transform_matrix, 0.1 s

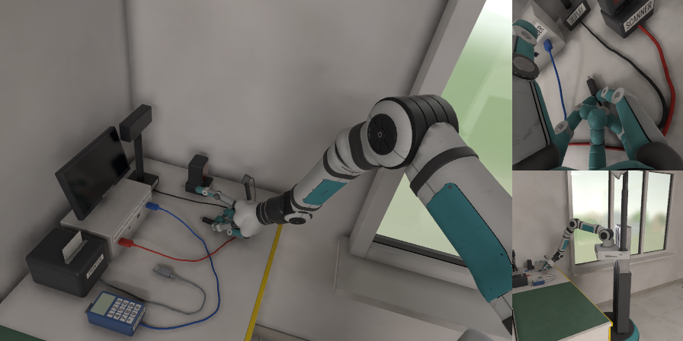R 732 -218 11, 75 25 -62, -59 -20 -79, 85, tips 0 -114 131, 9 -3 146, -9 -13 115, 13 -18 89, -9 -3 146. Base. Camera 267 346 762, 44 -67 -60, -77 -62 13
matrix: 0.318 -0.586 0.745 0.732 -0.948 -0.198 0.248 -0.218 0.002 -0.786 -0.619 0.011; gripper: 0.085; thumb: 0.000 -0.114 0.131; index: 0.009 -0.003 0.146; middle: -0.009 -0.013 0.115; ring: 0.013 -0.018 0.089; little: -0.009 -0.003 0.146
base: 0.000 0.000 0.000

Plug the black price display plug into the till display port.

gripper: 0.087; thumb: 0.000 -0.113 0.131; index: 0.001 -0.001 0.143; middle: -0.011 -0.016 0.109; ring: 0.012 -0.017 0.093; little: 0.000 0.000 0.142
